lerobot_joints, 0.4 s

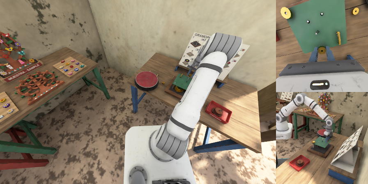R joints 33 44 80 0 57 -167, 588 -348 150, -1 0 -100, 72 69 0, 26. Torso joints 539. Base. Camera -3 147 741, 58 -2 -81, -4 -100 0
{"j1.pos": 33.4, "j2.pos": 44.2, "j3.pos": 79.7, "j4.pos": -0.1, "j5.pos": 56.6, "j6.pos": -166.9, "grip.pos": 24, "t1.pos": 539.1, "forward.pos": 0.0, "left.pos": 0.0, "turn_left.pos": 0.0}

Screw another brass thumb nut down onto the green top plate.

{"j1.pos": 33.3, "j2.pos": 44.5, "j3.pos": 80.0, "j4.pos": -0.1, "j5.pos": 56.0, "j6.pos": -166.7, "grip.pos": 0, "t1.pos": 539.1, "forward.pos": 0.3, "left.pos": 0.0, "turn_left.pos": 0.0}
